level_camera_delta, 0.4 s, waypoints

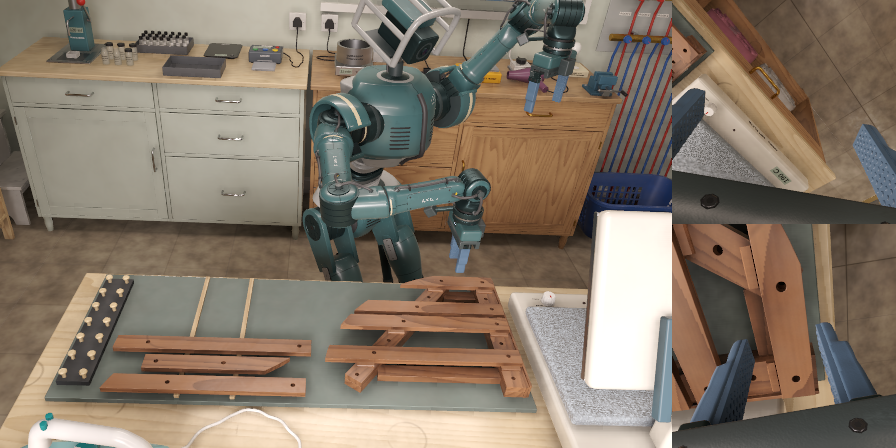R 336 833 1134, -1 100 0, -9 0 100, 47. L 528 501 1344, 0 100 0, 76 0 65, 110. Base. Camera 952, 3 55 84, 100 -5 0

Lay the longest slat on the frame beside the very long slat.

R499500500500500500500 L499500500500500500500 B483441568
